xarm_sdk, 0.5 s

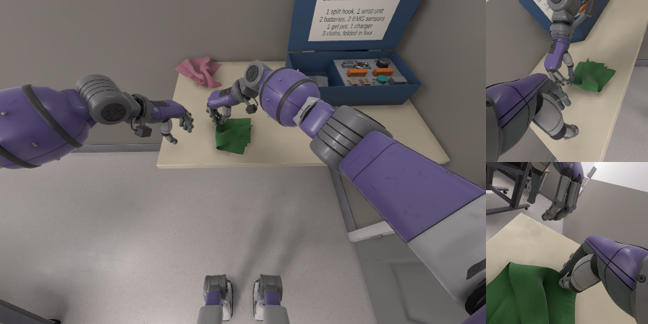R 606 86 798, 3 15 -99, 21 97 16, 4, tips 15 37 125, 21 55 127, 4 56 126, -14 55 123. L 503 185 853, 0 0 -100, -82 58 0, 40, tips 15 -19 125, 21 -74 125, 4 -74 125, -13 -74 122. Base. Head 0 60. Camera 156 0 1286, 50 0 -87, 0 -100 0
right.set_servo_cartesian([605.8, 86.1, 797.9, 171.0, -0.3, 167.8])
right.set_gripper_position(31)
right.move_thumb(15.2, 36.9, 124.7)
right.move_index(21.3, 54.7, 126.6)
right.move_middle(4.1, 56.0, 126.1)
right.move_ring(-13.5, 55.3, 123.0)
left.set_servo_cartesian([502.6, 184.8, 852.7, 179.9, -0.1, -125.3])
left.set_gripper_position(354)
left.move_thumb(15.0, -19.3, 124.6)
left.move_index(21.3, -74.2, 125.3)
left.move_middle(4.0, -74.3, 125.1)
left.move_ring(-12.7, -74.5, 121.8)
base.move(0.0, 0.0, 0.0)
head.move(-0.1, 60.1)

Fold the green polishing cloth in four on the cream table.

right.set_servo_cartesian([605.8, 83.8, 812.5, 172.1, 0.1, 166.6])
right.set_gripper_position(448)
right.move_thumb(15.1, 14.0, 124.5)
right.move_index(21.3, 79.8, 125.3)
right.move_middle(4.1, 79.6, 125.6)
right.move_ring(-12.4, 80.2, 121.2)
left.set_servo_cartesian([502.6, 184.8, 852.6, 179.9, -0.1, -125.3])
left.move_thumb(14.9, -19.4, 124.6)
left.move_index(20.8, -73.7, 126.1)
left.move_middle(4.0, -74.3, 125.5)
left.move_ring(-12.5, -74.1, 121.9)
base.move(0.3, 0.0, 0.0)
